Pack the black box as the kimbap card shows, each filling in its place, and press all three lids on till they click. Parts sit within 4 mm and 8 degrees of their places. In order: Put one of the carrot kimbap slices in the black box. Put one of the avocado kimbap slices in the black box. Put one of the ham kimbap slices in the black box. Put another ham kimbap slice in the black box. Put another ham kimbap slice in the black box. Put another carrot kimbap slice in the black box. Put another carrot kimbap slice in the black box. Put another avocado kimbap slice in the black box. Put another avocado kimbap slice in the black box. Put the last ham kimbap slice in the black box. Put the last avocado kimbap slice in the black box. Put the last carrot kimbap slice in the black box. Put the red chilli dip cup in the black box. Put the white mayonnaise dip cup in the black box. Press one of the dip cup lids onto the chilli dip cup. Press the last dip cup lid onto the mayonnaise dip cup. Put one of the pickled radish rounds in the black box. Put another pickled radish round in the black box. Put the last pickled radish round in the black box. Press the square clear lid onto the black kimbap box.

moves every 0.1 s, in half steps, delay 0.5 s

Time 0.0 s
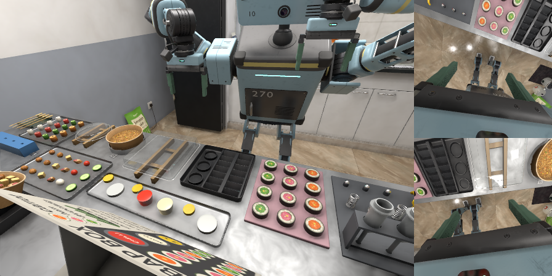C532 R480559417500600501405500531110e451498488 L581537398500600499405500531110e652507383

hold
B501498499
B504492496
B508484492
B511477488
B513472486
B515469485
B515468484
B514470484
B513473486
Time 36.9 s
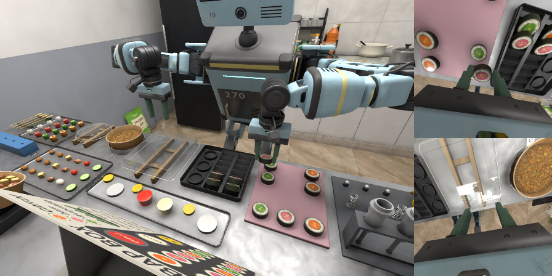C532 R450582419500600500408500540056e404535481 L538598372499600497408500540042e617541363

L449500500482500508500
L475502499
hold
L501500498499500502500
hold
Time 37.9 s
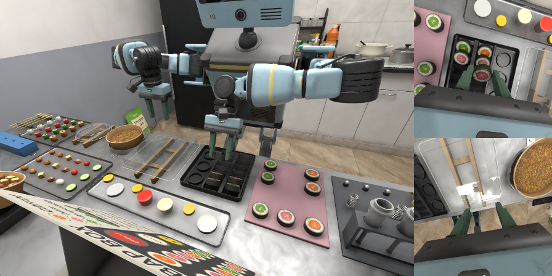C532 R450582419500600500408500540056e404536481 L504596373483590461408500540042e583535364

L500536500
L500520500500500500506
hold
hold
L500500500
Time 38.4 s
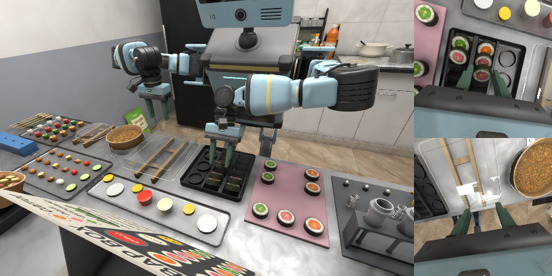C532 R450582419500600500408500540056e404536481 L504605374483591461408500540042e582540363

L500498500
L500488500
L503476499
L509462496503500499500
L523456493506500497505
L547470483513500494500
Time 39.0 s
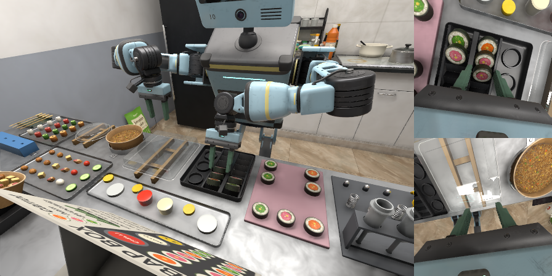C532 R450582419500600500408500540056e404536481 L504609374483591461408500540048e581543363

L572488475519500491500
L588498468524500491500e594500495
L594504467527500490500
L595506468528500488500
L594508470526500487500
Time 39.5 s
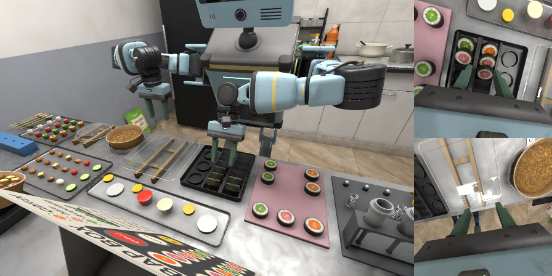C532 R450582419500600500408500540056e404536481 L508600372484592464408500540053e585539363

L595508468526500487500
L594510467526498487500e573510515
L594510467525498489500e564510517
L594510467525500489500e559508518
L593510469526500487500
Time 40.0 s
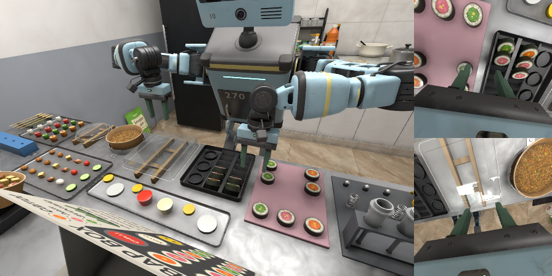C532 R450582419500600500408500540056e404536481 L532600363494599487409500540053e610540362

L586508472523500488500
L566506478518500492500
L543502486512500495500
L521502492505500496500
hold
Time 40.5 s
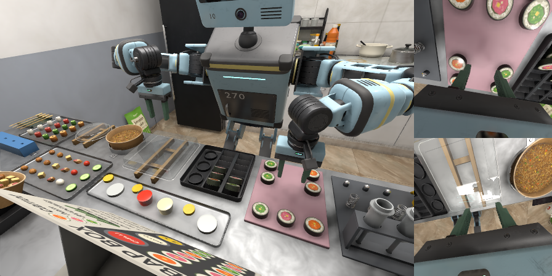C532 R450582419500600500408500540056e404536481 L559603354505599511408500540053e629543366

L500500500
hold
L500502500
L500520500
L499536502500500500497
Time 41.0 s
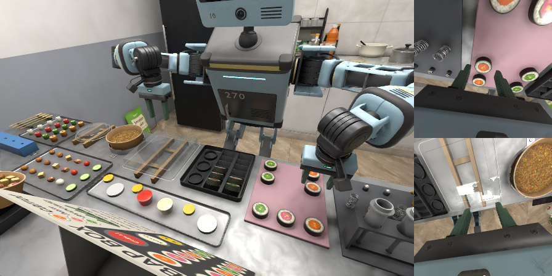C532 R450582419500600500408500540056e404536481 L572604350510597524408500540053e636545368

L499536502
L500524500500500500497
L500512500
hold
hold
L500500500500500500497
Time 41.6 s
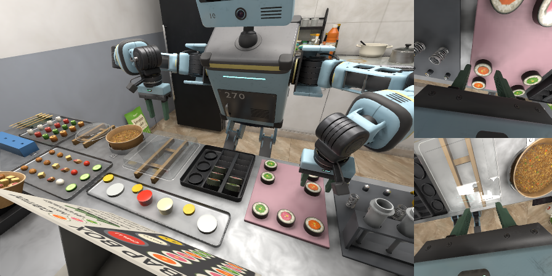C532 R450582419500600500408500540056e404536481 L572608350511597524408500540050e636547368

hold
L500500500500500500497
hold
L500498500
L500486500
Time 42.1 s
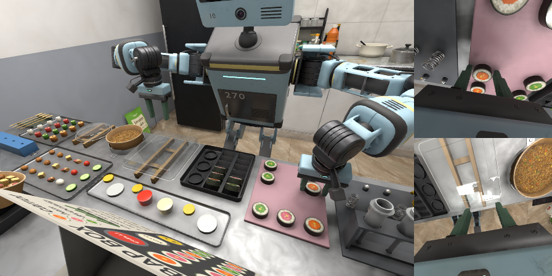C532 R450582419500600500408500540056e404536481 L572612350511597524408500540047e635549368

L496472502499500502500
L478462506494500503500e494476499
L458458512485500505500
L431464522476500509500
L411476529470500512500
L401478530466500515500
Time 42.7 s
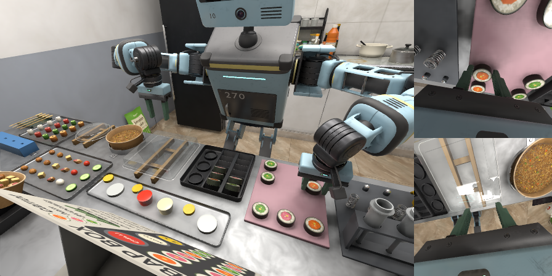C532 R450582419500600500408500540056e404536481 L571610350510597524408500540043e636548368

Re500502500 L399480529466500515500e443476483
L401480530468500516500e433476484
L401480530466500515500e423480485
L401486530466500515500e415482487
L408492530468502516500e416484493
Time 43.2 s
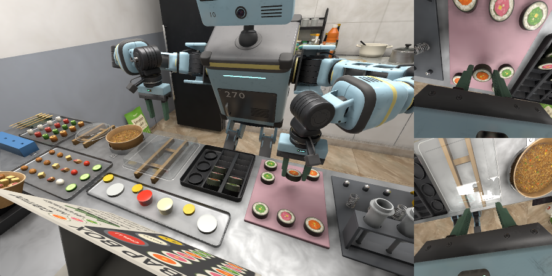C532 R450582419500600500408500540056e404535481 L554600356502600503408501540043e630543366

L429498523477502512500
L454502515484500507500
L477500507491500504500
hold
hold
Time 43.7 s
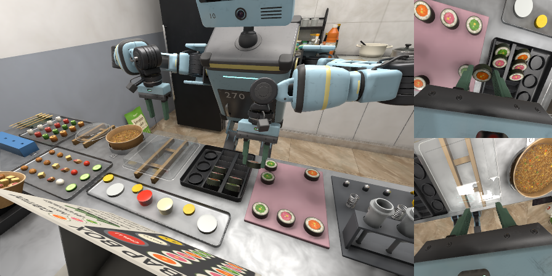C532 R450582419500600500408500540056e404536481 L527596364488595471408501540043e610537362

hold
L500520500
L500542500
L500552500
L500548500
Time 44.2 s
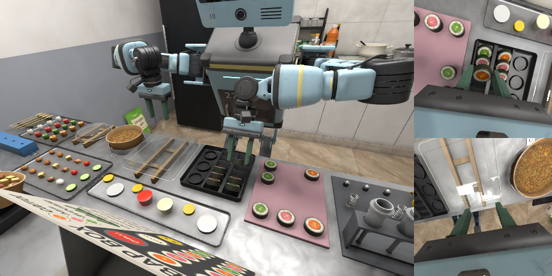C532 R450582419500600500408500540056e404536481 L518596367483591461408500540043e599536362

L502536501502500501500
L500520500502500501506
L501508498
hold
hold
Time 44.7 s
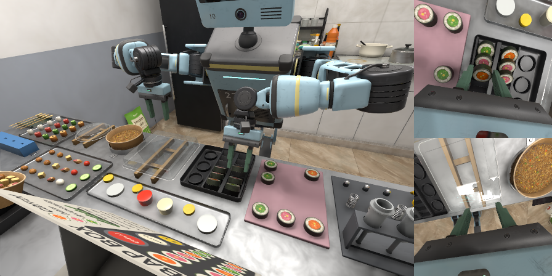C532 R450582419500600500408500540056e404536481 L518604367483591461408500540043e598540361

L500498500
L500488500
L502476501
L509464501502500497500
L522458499508500495504
L548472498515500495500
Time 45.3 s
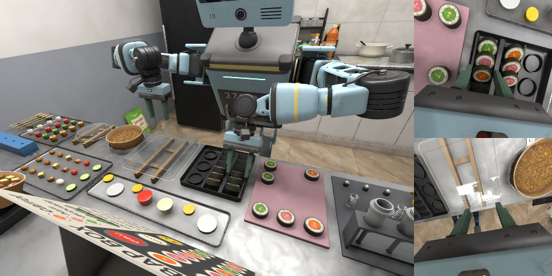C532 R450582419500600500408500540056e404536481 L518608367483591462408500540049e598543361

Re500500500 L574490497523500493500e573492506
L590504497528500488500e582498511
L597510497531500486500
L599512498531500486500
L600510496531498486500
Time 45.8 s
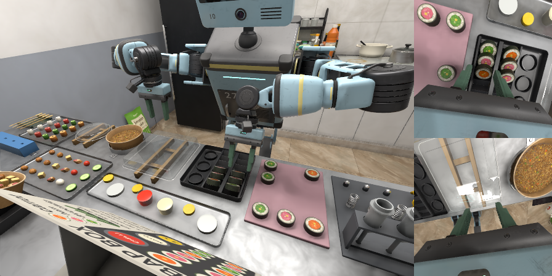C532 R450582419500600500408500540056e404536481 L521601367485592464409500540052e601539361

L602510497531498486500
L599510498530500488500
L597508497529500487500
L590506497527500486500e550504525
L568506498522500490500
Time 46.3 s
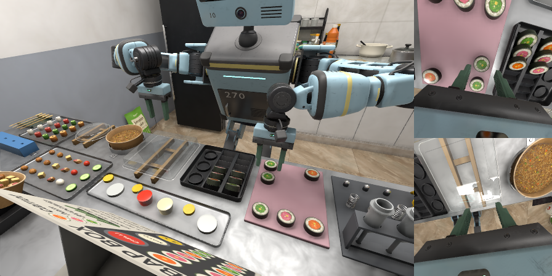C532 R450582419500600500408500540056e404536481 L545601366495599489409500541053e624540364

L543502498514500492500
L522500499
L507502500503500499500
hold
L498500499
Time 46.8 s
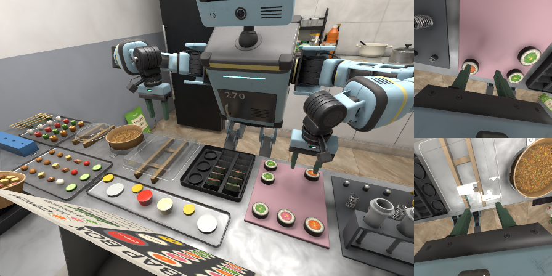C532 R450582419500600500408500540056e404536481 L572604365507598517408500540053e643544372

hold
hold
hold
hold
L498500499
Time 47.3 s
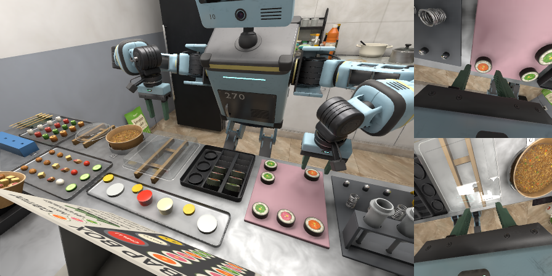C532 R450582419500600500408500540056e404536481 L578604365510597524408499540053e646545374

hold
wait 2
L502520501
L502536501498500499497
L502536501
L502526501500500500497
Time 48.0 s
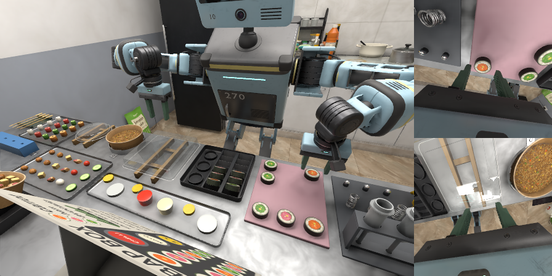C532 R450582419500600500408500540056e404536481 L577604365510597524408500540053e645545373

hold
L500504500
L500500500500500500497
L500500500
L500500500500500500497
